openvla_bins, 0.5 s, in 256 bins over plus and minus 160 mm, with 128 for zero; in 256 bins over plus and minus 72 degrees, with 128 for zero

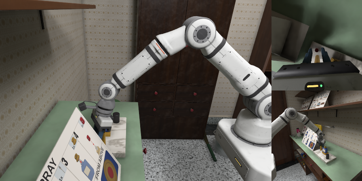R -165 203 759, -29 92 27, -48 -38 79, 31. Camera 573, 4 -91 -41

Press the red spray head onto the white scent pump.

128 130 129 128 128 128 71
